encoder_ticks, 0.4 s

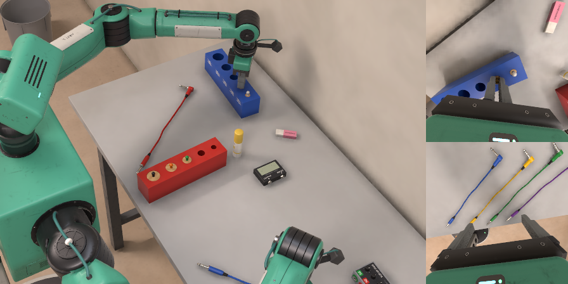R joints 104 88 -92 120 -84 100 -148, 425 -474 965, 0 0 -100, 0 -100 0, 110. L joints 87 27 -85 60 86 -92 -8, 758 232 881, -1 0 -100, -65 -76 1, 9. Torso joints 544. Base. Camera -81 -957 2205, 36 57 -74, 87 -50 4
3226,3052,1001,3410,1094,3182,364,110,3034,2359,1080,2733,3027,1004,1958,9,544,0,0,2048

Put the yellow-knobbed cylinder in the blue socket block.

3226,3051,1001,3409,1094,3182,364,110,3032,2359,1080,2733,3025,1006,1958,0,544,0,0,2048
